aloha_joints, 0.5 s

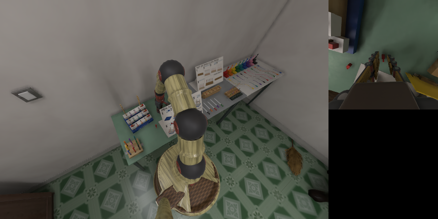R joints 19 27 39 85 1 29 -43, 567 -179 53, 1 1 -100, 39 -92 -1, 26. Torso joints 249. Camera 38 147 970, 46 -33 -82, -58 -82 0
[0.329, 0.468, 0.679, 1.485, 0.024, 0.502, -0.756, 0.20, 0.249]

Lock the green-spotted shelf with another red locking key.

[0.330, 0.471, 0.681, 1.484, 0.012, 0.497, -0.732, 0.20, 0.249]
